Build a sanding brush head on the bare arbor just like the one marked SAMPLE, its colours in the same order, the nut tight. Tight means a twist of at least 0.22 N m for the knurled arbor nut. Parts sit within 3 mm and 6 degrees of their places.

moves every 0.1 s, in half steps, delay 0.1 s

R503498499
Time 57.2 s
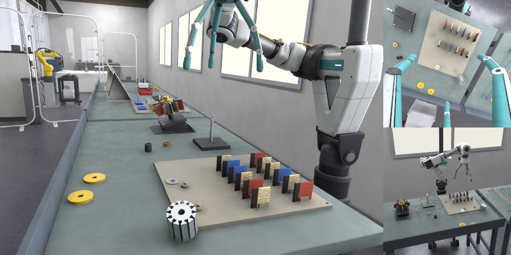C514 R519503411500600500514500401175t500404700i583548700m417548700e528470493

R504492497
R505474498e505480498
R505456498e512460499
R505440498e515446497
R505440498e514446499
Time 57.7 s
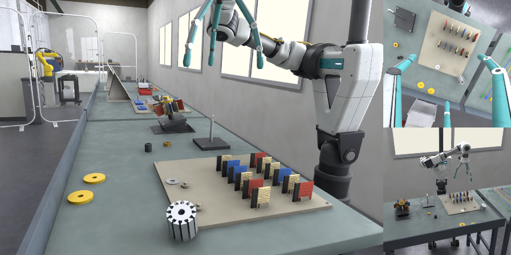C514 R519500411501600500514499401175t500404700i583548700m417548700e529467493

R501450498e510450499
R499470497
hold
hold
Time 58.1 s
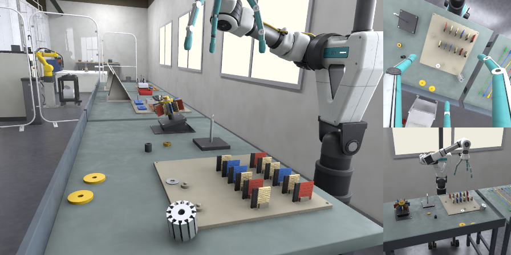C514 R519492411501600499514499401175t500404700i583548700m417548700e531459493

hold
hold
hold
hold
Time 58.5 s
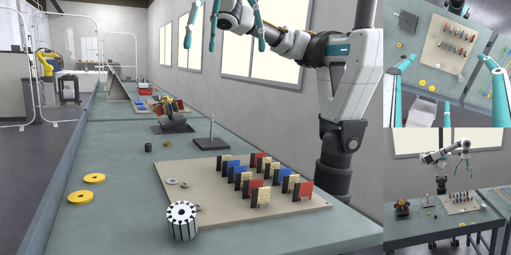C514 R519492411501600500514499401175t500404700i583548700m417548700e531458493

R490516515500512500500t500502500i498499500m502499500e496490529
R473536533500524500500t500508500i493496500m507496500e493478555
R451564562502544501500t500512500i490494500m510494500e493464594
R435584583500558500500t500511500i490495500m510495500e497454612
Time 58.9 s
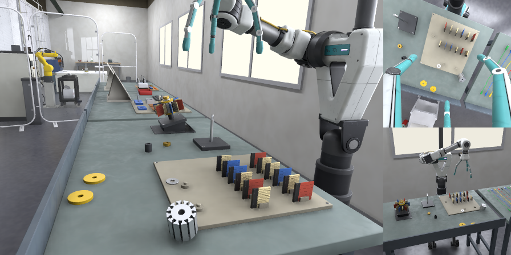C514 R517494412500600500510500400172t500407700i580546700m420546700e530457496

R425600598500568500500t500511500i491495500m509495500e492476616
R420608607500572500500t500511500i491495500m509495500e487506613
R417612608500574500500t500511500i491494500m509494500e483534604
R415612607500574500500t500511500i491494500m509494500e483546595
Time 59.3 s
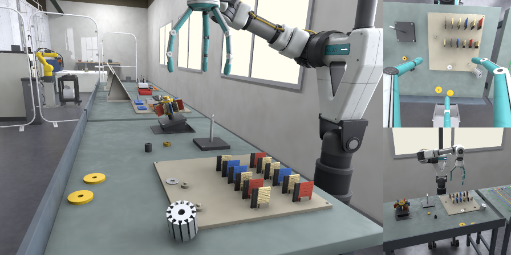C514 R507508426500600500478500402141t500424700i567539700m433539700e529453513

R417612608500574500500t500511500i491494500m509494500
R418612606500574500500t500511500i490495500m510495500
R417612608500574500500t500511500i490495500m510495500
R415612607502574501500t500511500i490495500m510495500
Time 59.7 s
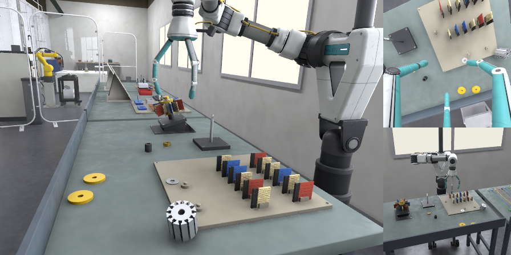C514 R493525442501600500442500419112t500438700i555531700m445531700e527460527

R415612607502574501500t500511500i490494500m510494500
R418612606502574501500t500512500i490494500m510494500
R418612606501574503500t500512500i490494500m510494500
R418612606501574503500t500512500i490494500m510494500
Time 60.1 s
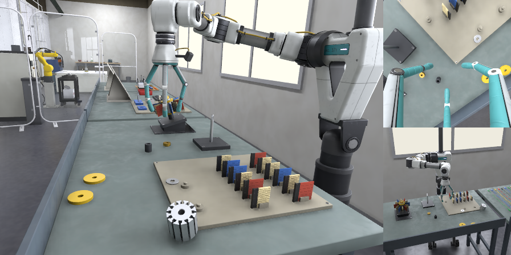C514 R480543459501600500415501447083t500453700i542524700m458524700e526469538

R422614599501570503500t500512500i490494500m510494500
R432616588502562501500t500511500i489494500m511494500
R453606563502544501500t500506500i495497500m505497500
R473592538t500503500i495497500m505497500
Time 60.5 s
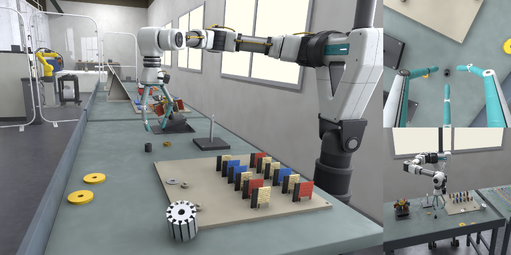C514 R468560474501600500402501482052t500469700i529517700m471517700e526479544

R490562515t500505499i495497499m505497499
Rt500510497i488493496m512493496
Rt500499500i499500500m501500500
hold
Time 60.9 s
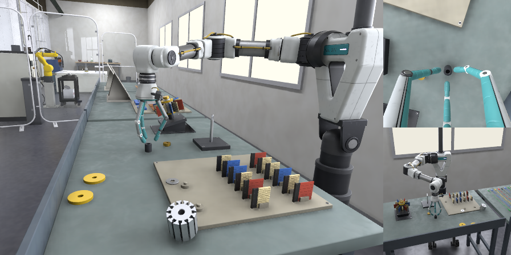C514 R464572479501600501400501493034t500477698i521512698m479512698e526486545

hold
Rt500499500
Ri501500500m499500500
hold
R504496497
R504494497
hold
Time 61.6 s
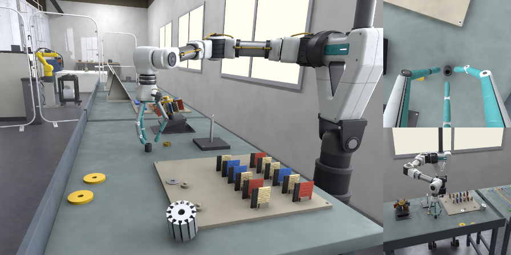C514 R464573479501600501400501493042t500473699i524514700m476514700e526486545

R504494497
hold
hold
R502512496
R500526496499500502500
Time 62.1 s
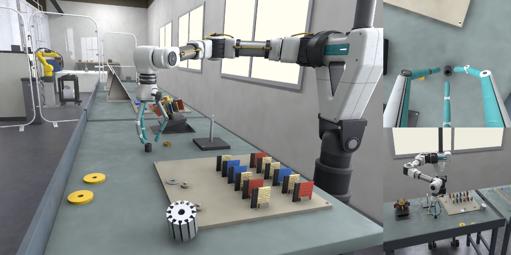C514 R464572479501600501400501493042t500473699i524514700m476514700e526486545

R500536496e498516495
R499534497
R503522499
R503512499
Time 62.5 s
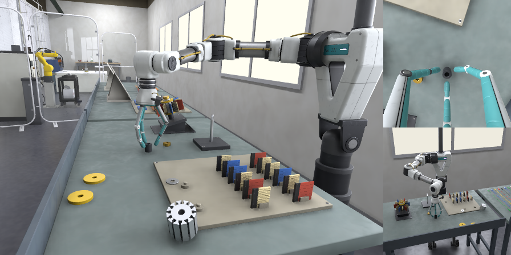C514 R464577479500600500400500493042t500473699i524514700m476514700e526487545

hold
hold
hold
hold
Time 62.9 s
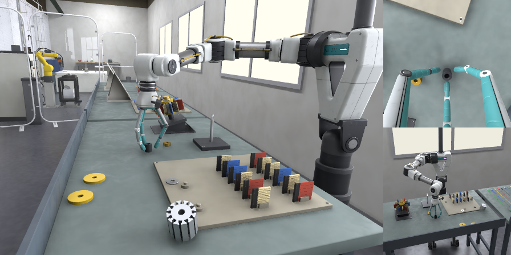C514 R464579479500600500400500493042t500473699i524514700m476514700e526488545

Rt500504500i496497500m504497500
hold
Rt500504500i496497500m505498500
Rt500504500i495498500m505498500
Rt500504500i495498500m505498500
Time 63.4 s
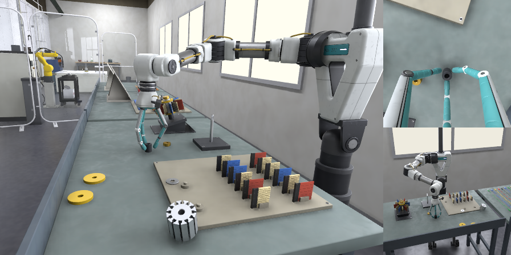C514 R464579479500600500400500493032t500477699i519511700m481511700e526488545

Rt500504500i495498500m504497500
Rt500504500i496497500m504497500
Rt500504500i500499500m500499500
Rt500502500i496498499m504498499
Rt500507498i489494496m511494496
Rt500512495i483490493m517490493
Rt500513495i482489493m518490493
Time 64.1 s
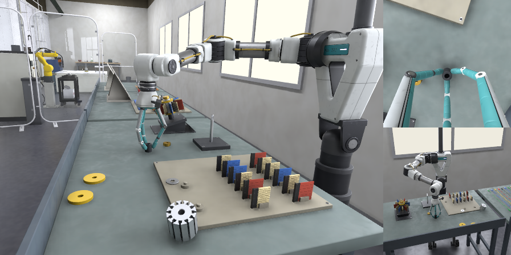C514 R464579479500600500400500493021t500482700i515509700m485509700e526488545

R505488498500502500500i482490493
R509474500
R526458507500508500500
R553446519500518500500
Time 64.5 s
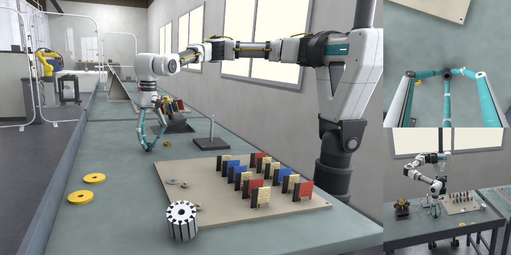C514 R464578479500600500400500494020t500484699i514508699m486508699e526488545

R583436531500528500500
R609426543500538500500e539456596
R626420549500544500500e550454606
R634416551500546500500e555456605
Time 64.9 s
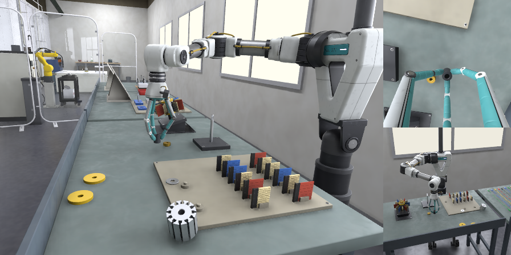C514 R474569483500600500400500505020t500484698i514508699m486508699e530483555

R637416553501546498500e560458600
R637416553501546498500e563462595
R637416553499548497500
R637416553501548498500
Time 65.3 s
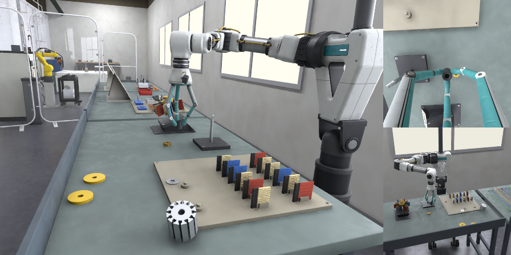C514 R493557491499600500404499529020t500484698i514508699m486508699e539476571

R638420551501548498500
R634428551502546496500e572472573
R615452544502540496500e564480562
R586488530499530497500
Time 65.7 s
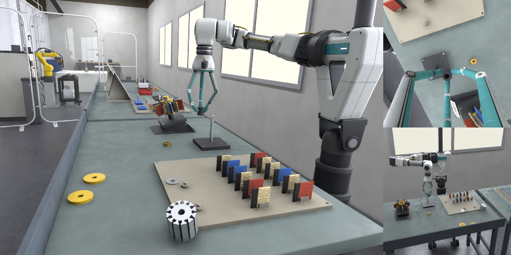C514 R514545499499600500415499552020t500484698i514508699m486509699e549471584

R552512517
R528518508
R512510502501504498500
hold
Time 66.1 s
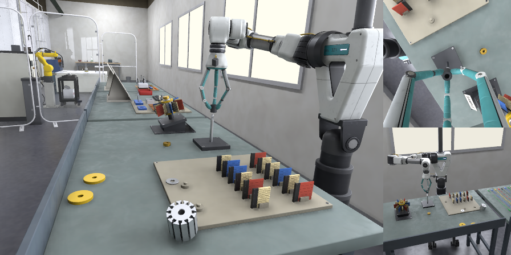C514 R525544503499600499422500562020t500484698i514508699m486509699e555471589

R504498497
hold
hold
R496504495
R491512495
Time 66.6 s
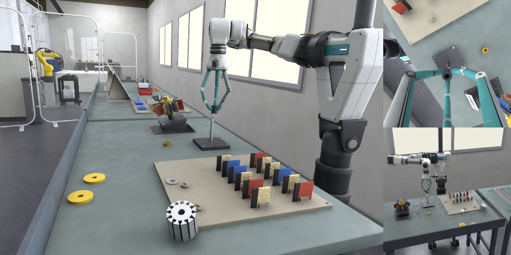C514 R525545503500600500423500563020t500484698i514508699m486509699e555471589

R491518495
R495522497
R499522497
R501526498
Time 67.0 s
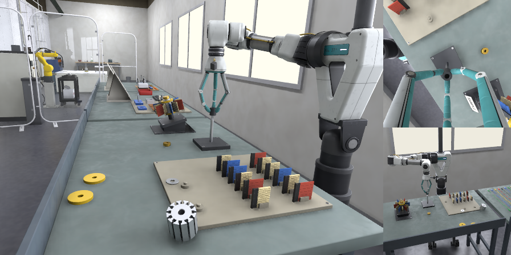C514 R524547503500600500422500563020t500484698i514509699m486509699e554472589

R501534498
R503544499
R504556497
R504566497
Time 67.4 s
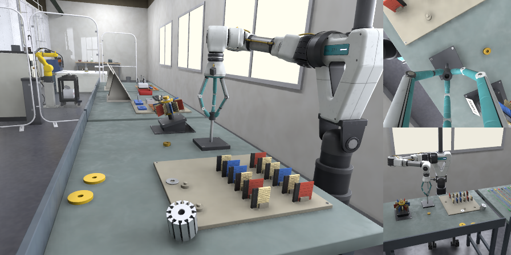C514 R523553503500600500423500563020t500484698i514509699m486509699e554475589

R502572496
R502574496e497532501
R502574496e497532501
R504572497e499530502
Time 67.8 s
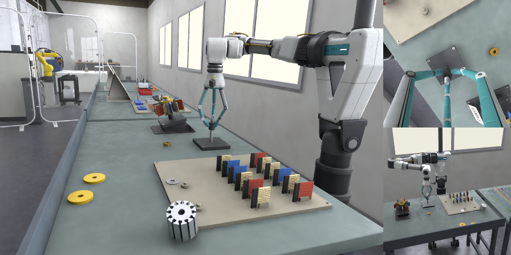C514 R523563503500600500423500563020t500484698i514509699m486509699e553480589

R504560497
R504544497
R504526497t500510497m518490493
hold
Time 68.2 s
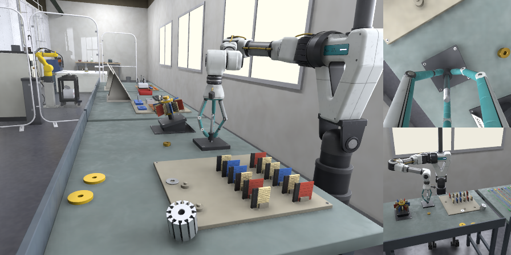C514 R523573503500600500422500563020t500484698i514509699m486509699e552484588

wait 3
Rt500505499i491495497m509495497
R502498496t500499500i500500501m500500501
Ri501500500m499500500
Rt500498500i501501500m499501500
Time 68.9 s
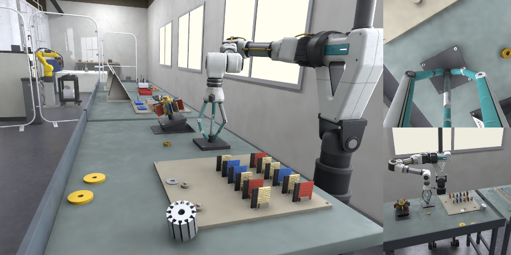C514 R524575503500600500422500563022t500483699i514510700m484509700e552485588

Rt500498500i502501499m499501499
R501492498t500497500i502501500m499501500
R503468499t500491500i508504500m492504499
R501436498t500486501i512506500m488506500
R503392499t500485501i514507500m487507500
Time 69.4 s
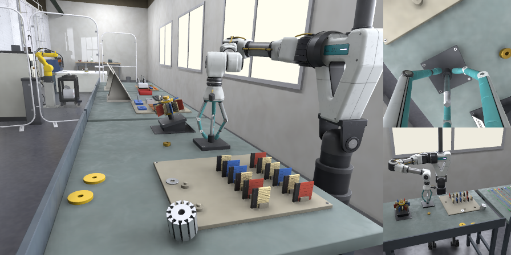C514 R523573503500600500422500563036t500475699i520513700m479513699e552484588

R499360502
R481346519500498500500e529438518
R458354544i502501500e534446521
R426386574501496498500e539464528
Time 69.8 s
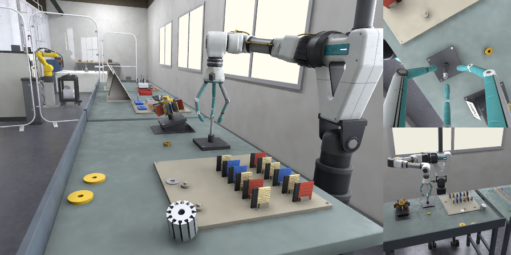C514 R522554504499600500422500563060t500463700i532518700m468518700e554477589

R401418599501494498500e538486530
R386442616e533498527
R377454623500494500500e525502520
R375458626502494501500
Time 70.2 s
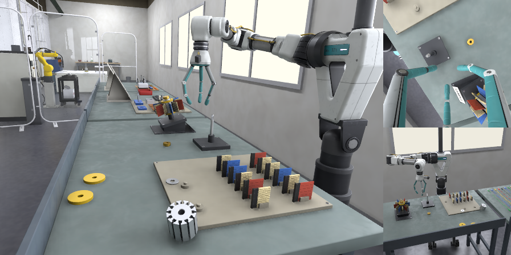C514 R507541519500600499421501561061t500463700i532519700m468518700e559473593

R375464628502494501500
R373470627502494501500
R372478629502492501500
R372486629e470498475
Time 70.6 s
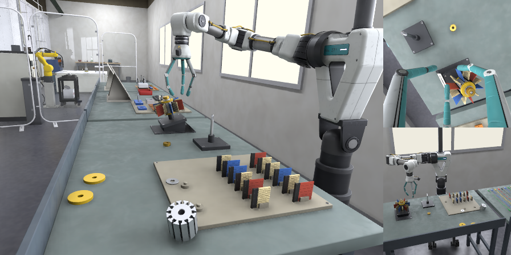C514 R487536538501600499419501558061t500463700i532519700m468518700e560473594

R374492630504492502500
R375494628
R377496623503494504500
R396498605503494504500
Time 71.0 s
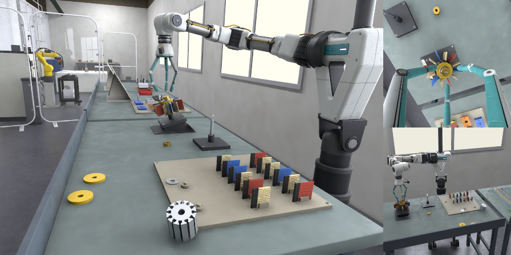C514 R468535559501600499417502555061t500463700i532519700m468518700e555472589

R417498583
R449498552
R474496527
hold
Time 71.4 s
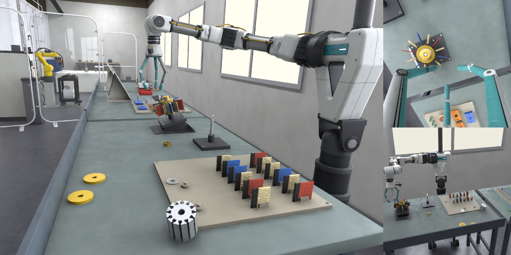C514 R455535571501600499415501553061t500463700i532519700m468518700e547473581

hold
hold
hold
R504498497500500500500
B500500505
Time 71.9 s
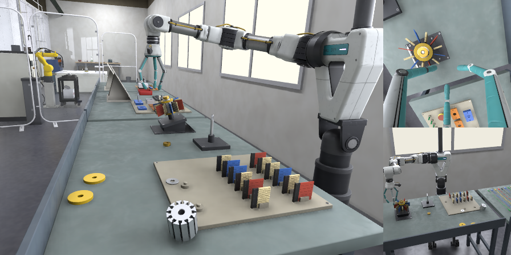C514 R454535572500600500415500553061t500463700i532519700m468518700e546473580

B501501515
B502501527
R501496494 B503501537
B503502547
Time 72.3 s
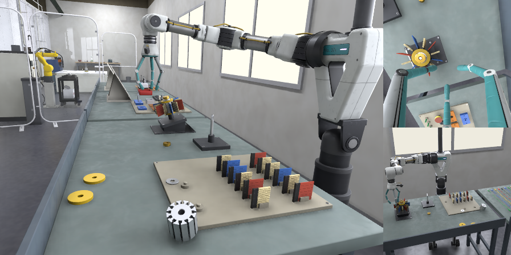C514 R450535565500600500413500550061t500463700i532519700m468518700e541473576

B504502556
B504503564
B505503571
B505503576
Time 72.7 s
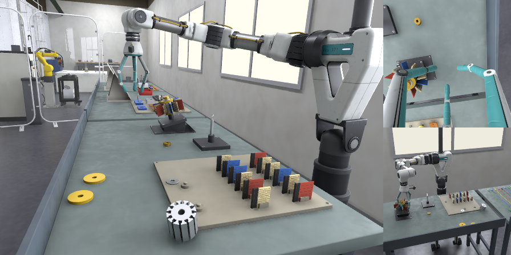C514 R436535534500600500407500536061t500463700i532519700m468518700e525473559

B506503580
B506503582
B506503583
B505503582
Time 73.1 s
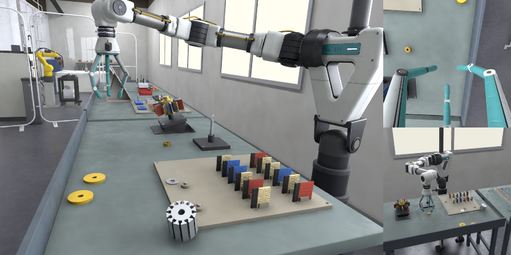C514 R425535485500600500401500514061t500463700i532519700m468518700e505473530

B505504579
B505503575
B505503569
B505502562
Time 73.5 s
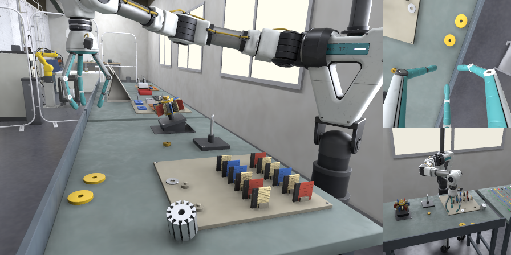C514 R425535435500600500400500490061t500463700i532519700m468518700e493473497

B504502554
B503502545
B502502535
B502501523
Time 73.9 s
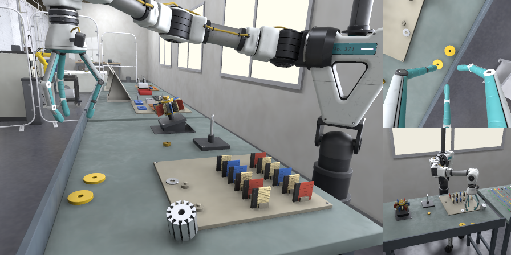C514 R432535400500600500403500474061t500463700i532519700m468518700e489473473

B501500512
hold
hold
hold
